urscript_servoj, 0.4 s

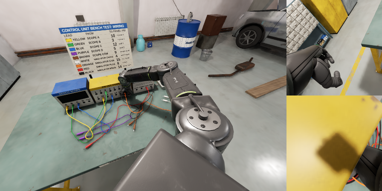R joints 77 54 -101 70 82 -64 143, 576 -393 31, 41 42 -81, -38 -73 -57, 0, tips 10 31 89, 15 48 91, 5 38 53, -9 36 47, -18 35 43. L joints 82 109 -90 125 59 -57 58, 378 490 188, 3 -5 -100, -86 -50 0, 14, tips 14 -21 91, 14 -58 92, 5 -37 62, -8 -34 56, -18 -33 50. Torso joints 732. Base. Head -50 46. Camera 100 -60 604, 45 -53 -72, -77 -64 0
servoj([1.3370, 0.9389, -1.7580, 1.2200, 1.4308, -1.1108, 2.5009]) # right
rq_move(255) # right
set_thumb([0.010, 0.031, 0.089]) # right
set_index([0.015, 0.048, 0.091]) # right
set_middle([0.005, 0.038, 0.053]) # right
set_ring([-0.009, 0.036, 0.047]) # right
set_little([-0.018, 0.035, 0.043]) # right
servoj([1.4368, 1.9014, -1.5703, 2.1759, 1.0298, -0.9908, 1.0063]) # left
rq_move(210) # left
set_thumb([0.014, -0.021, 0.091]) # left
set_index([0.014, -0.058, 0.092]) # left
set_middle([0.005, -0.037, 0.062]) # left
set_ring([-0.008, -0.034, 0.056]) # left
set_little([-0.018, -0.033, 0.050]) # left
set_torso([0.732])
set_base([0.000, 0.000, 0.0000])
set_head([-0.8715, 0.8020])

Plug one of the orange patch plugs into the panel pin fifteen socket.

servoj([1.3350, 0.9151, -1.7498, 1.1660, 1.4453, -1.1094, 2.4612]) # right
rq_move(254) # right
set_thumb([0.018, 0.050, 0.077]) # right
set_index([0.020, 0.028, 0.075]) # right
set_ring([-0.009, 0.035, 0.047]) # right
servoj([1.4365, 1.8951, -1.5703, 2.1727, 1.0284, -0.9936, 1.0087]) # left
set_thumb([0.013, -0.021, 0.091]) # left
set_little([-0.017, -0.033, 0.049]) # left
set_base([0.000, 0.000, 0.0001])
